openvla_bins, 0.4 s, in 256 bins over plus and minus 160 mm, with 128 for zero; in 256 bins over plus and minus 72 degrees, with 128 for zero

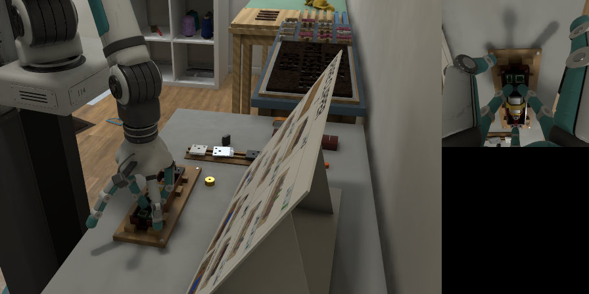R -141 110 843, 0 87 50, -38 -46 80, 112, tips 0 -64 147, 112 -36 129, 7 10 148, -68 94 130, -12 -4 148. Base. Camera 1364, 0 -87 -50

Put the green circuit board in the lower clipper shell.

128 128 128 128 128 128 186 128 128 128 128 128 128 132 132 129 128 128 128 123 126 129 128 128 128
